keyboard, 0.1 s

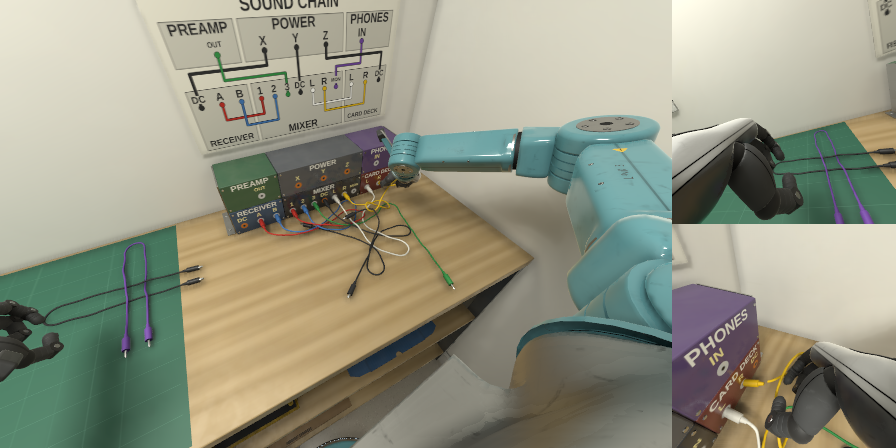R 164 443 601, -38 84 40, 89 21 40, 11, tips 17 29 106, 17 66 108, 6 43 75. L -444 391 157, 3 88 47, 76 29 -58, 12, tips 17 -28 107, 17 -66 108, 6 -44 74. Base. Head -33 45. Camera 508, 0 71 70, 100 0 0

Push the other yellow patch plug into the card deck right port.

R> z7 L> x1
